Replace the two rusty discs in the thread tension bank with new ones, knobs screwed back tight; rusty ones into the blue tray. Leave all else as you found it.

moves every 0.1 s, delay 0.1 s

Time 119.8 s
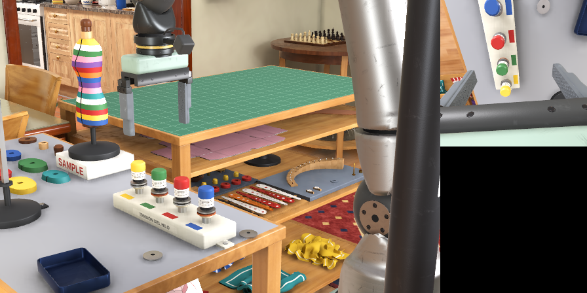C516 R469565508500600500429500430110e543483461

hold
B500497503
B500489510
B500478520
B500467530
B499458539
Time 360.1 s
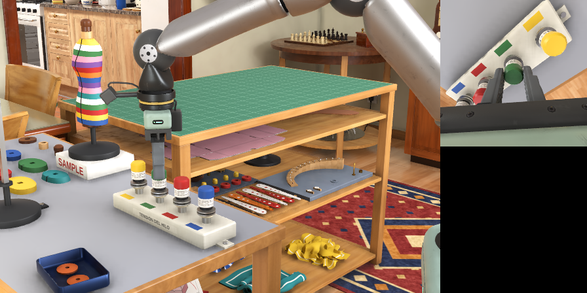C516 R467591521500600500485500599027e552504506

R499499500500500500510
hold
hold
hold
R500500500500496500500e501500505
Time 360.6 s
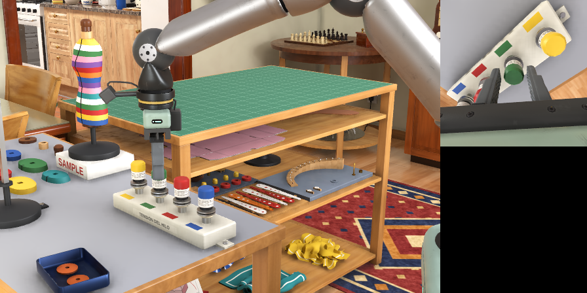C516 R467591521500600500485500599037e552504506

R500500500500479500500
R501500500500461500500
R500500500500453500500
R500500500500452500500
R500501500500451500500
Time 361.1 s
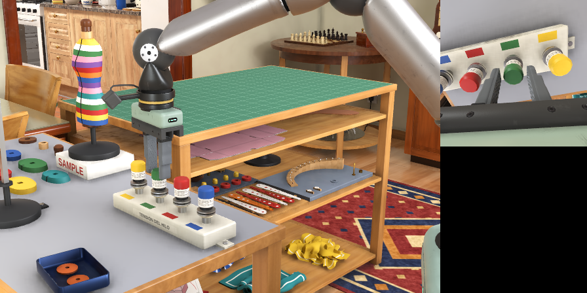C516 R467591521500600500432500573037e552504510

R500500500500451500500
R500500500500452500500
R500500500500452500500
R500500500500452500500e501502514
R500500500500452500500
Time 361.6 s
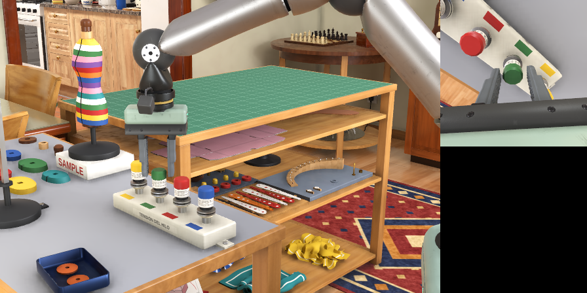C516 R467591521500600500401500489037e553504515

R500500500500451500500
R500500499500451500500
R500500501500452500500
R501500501500455500500
R500500500500472500500
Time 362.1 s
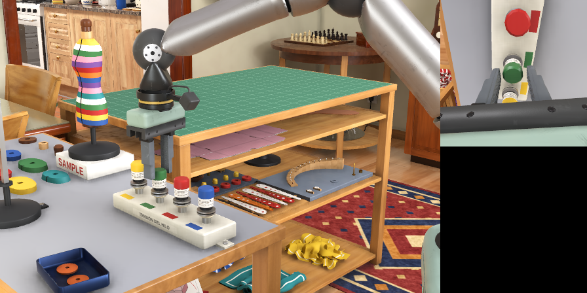C516 R467591521500600500449500414037e554505522

hold
hold
R500500500500501500463
hold
R500500499500500500500
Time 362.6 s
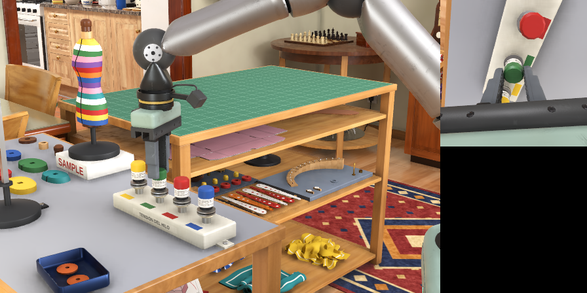C516 R467591522500600500464500407028e554506524

hold
R500500499500503500500
R500500499500521500500e499500498
R500500499500541500500
R500500499500549500500
R500500499500550500500
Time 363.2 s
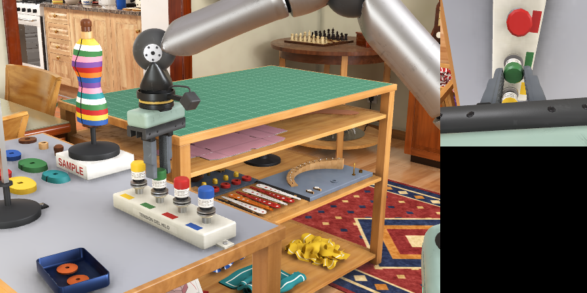C516 R467591522500600500436500423028e554505522

R500500499500551500500
R499500499500551500500
R499500499500550500500
R499500499500550500500
R499500499500551500500e498500491
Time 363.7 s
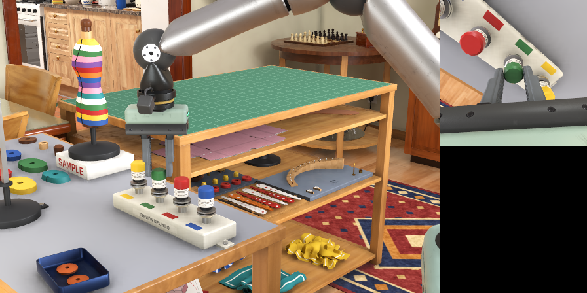C516 R467591522500600500400500510028e553504515

R499500499500550500500
R498500499500546500500
R498500499500542500500
R498500499500537500500
R499500499500532501500
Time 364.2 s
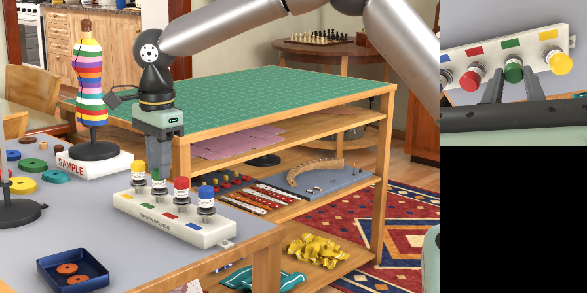C516 R467591521501600500445500584028e552504509

R500500500500526501500
R500500500500520500500
R500500500500511499500
R500500500500504500500
hold
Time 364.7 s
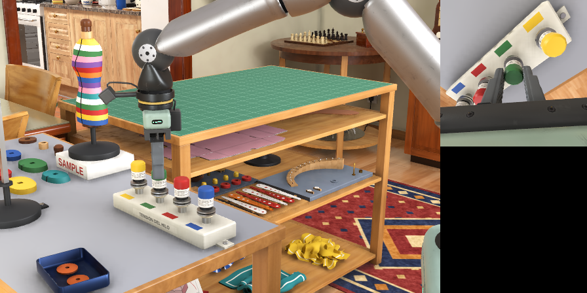C516 R467591521500600500484500599027e552504506

hold
R501500500500501500513
hold
hold
R500500500500500500500
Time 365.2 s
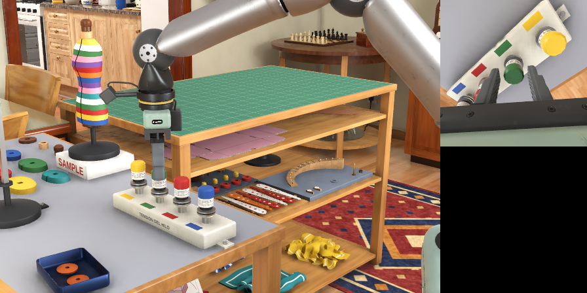C516 R467591521500600500486500599039e552504506

R500495500
R500487500
R500475500500500500512
R499463500
R500454500500500500513
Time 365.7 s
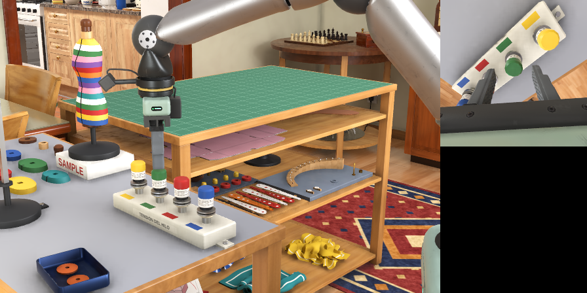C516 R467583521500600500486500599051e553503506

R500452500
R500459500500500500505
R500471500
R500484500
R500494500
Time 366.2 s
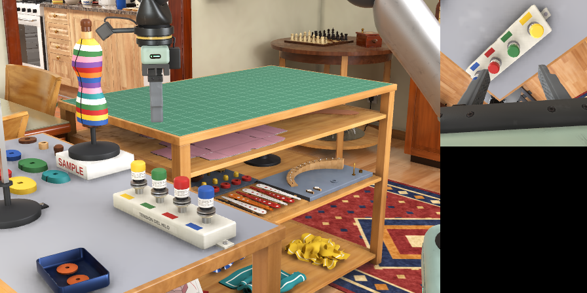C516 R467562521500600500485500599069e557500506

hold
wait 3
R500501500
R499502500
hold
R500500500
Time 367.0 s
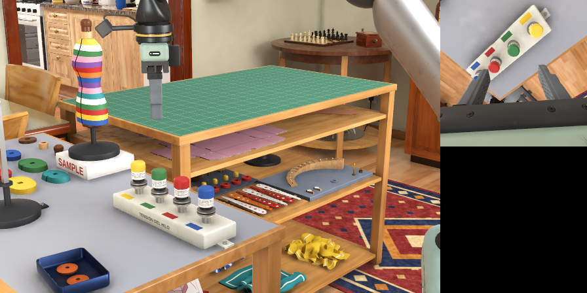C516 R467561521500600500486500599069e556500506

hold
hold
hold
hold
hold
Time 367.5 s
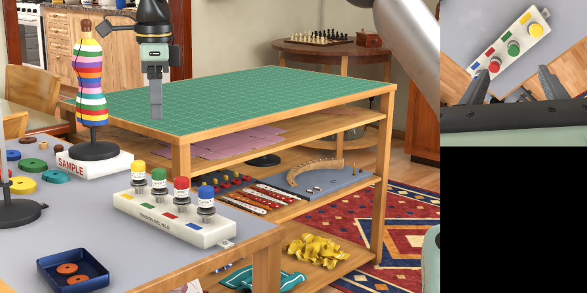C516 R467561521500600500486500599069e556500506

hold
hold
hold
hold
hold
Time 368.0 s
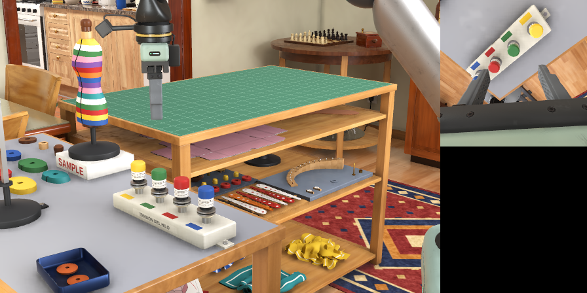C516 R467561521500600500486500599069e556500506

done
